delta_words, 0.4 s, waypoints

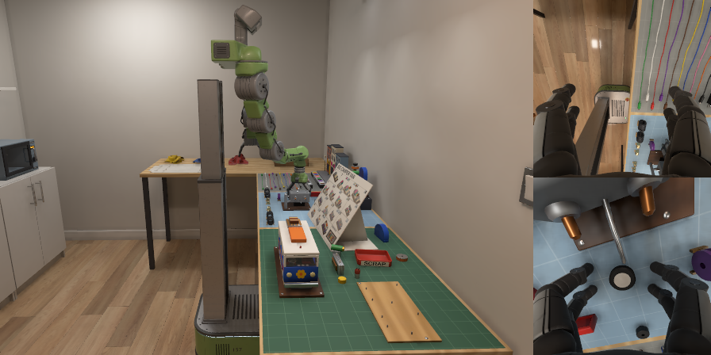R 185 591 1934, 0 100 0, -97 0 24, 79, tips 19 -47 146, 18 47 146, -18 47 146, -18 -47 147. L -102 402 2282, 0 100 -1, 100 0 5, 126, tips 18 74 147, 18 -74 147, -18 -74 147, -18 74 147. Base. Camera 1407, 0 24 97, 100 0 0

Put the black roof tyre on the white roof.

R right 1 away 1 close 25t500513500i500488500m500488500r500513500 L right 0 tipaway 0 B500500500
